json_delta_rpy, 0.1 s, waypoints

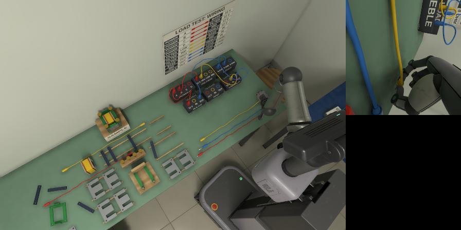R 342 -455 11, -9 -72 -69, 99 -15 3, 1, tips 14 27 90, 19 46 92, 5 37 57, -8 34 51. Base. Camera 224 442 1329, 28 -28 -92, -68 -73 1

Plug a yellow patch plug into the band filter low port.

{"arm": {"position": {"x": 15.7, "y": 8.2, "z": 32.9}, "rotation": {"roll": -0.2, "pitch": 0.1, "yaw": 0.0}, "grip": 0.00, "thumb": {"thumb_x": 1.0, "thumb_y": 3.5, "thumb_z": -1.0}, "index": {"index_x": -2.1, "index_y": -4.8, "index_z": -2.2}, "middle": {"middle_x": 0.0, "middle_y": 0.0, "middle_z": -2.2}, "ring": {"ring_x": 0.0, "ring_y": 0.5, "ring_z": -2.6}}, "base": {"forward": -0.1, "left": 0.1, "turn_left": 0.0}}
